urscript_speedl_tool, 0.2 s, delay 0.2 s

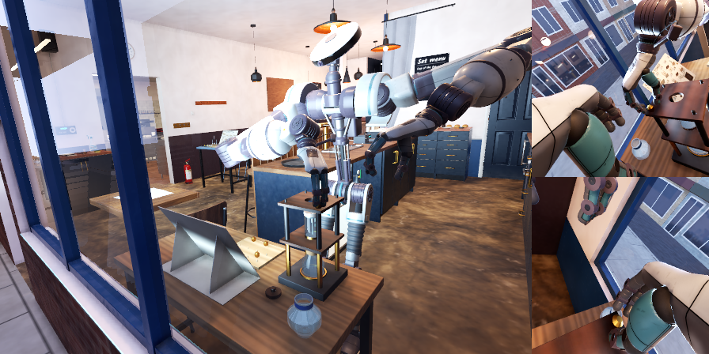R 150 275 856, 0 100 -5, -1 -5 -100, 30, tips 21 33 153, 34 83 154, 9 84 154. L 337 183 796, -25 97 -3, 96 26 15, 68, tips 21 -14 153, 34 -102 155, 9 -102 154. Base. Camera 1338, -1 22 98, 100 6 0

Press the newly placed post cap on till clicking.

speedl(in_tool([0.000, 0.000, 0.000, 0.00, 0.00, 0.00]), a=5) # right
rq_move(219) # right
set_thumb([0.001, 0.014, 0.000]) # right
set_index([0.000, -0.017, 0.000]) # right
set_middle([0.000, -0.018, 0.000]) # right
speedl(in_tool([0.000, 0.000, 0.000, 0.00, 0.00, 0.00]), a=5) # left
rq_move(109) # left
set_thumb([0.000, 0.000, 0.000]) # left
set_index([0.000, 0.000, 0.000]) # left
set_middle([0.000, 0.000, 0.000]) # left
set_base([0.000, 0.000, 0.00])
